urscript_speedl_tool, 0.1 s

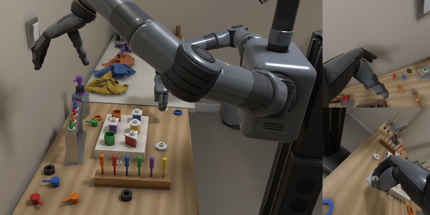R 48 668 1286, 0 100 0, -8 0 -100, 11, tips 17 34 123, 25 62 124, 6 61 124, -13 42 57. L -247 302 806, -1 100 0, 98 0 20, 96, tips 17 13 122, 29 -106 123, 6 -107 125, -18 -107 121. Base. Camera 764, 3 47 88, 100 -6 0

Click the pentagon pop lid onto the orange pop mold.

speedl(in_tool([-0.184, 0.073, -0.120, -0.01, -0.02, -0.20]), a=5) # right
rq_move(255) # right
set_thumb([0.000, 0.000, 0.000]) # right
set_index([0.000, 0.000, 0.000]) # right
set_middle([0.000, 0.000, 0.000]) # right
set_ring([0.000, 0.000, 0.000]) # right
speedl(in_tool([0.000, 0.000, 0.000, 0.00, 0.00, 0.00]), a=5) # left
rq_move(0) # left
set_thumb([0.000, 0.000, 0.000]) # left
set_index([0.000, 0.000, 0.000]) # left
set_middle([0.000, 0.000, 0.000]) # left
set_ring([0.000, 0.000, 0.000]) # left
set_base([0.000, 0.000, 0.00])
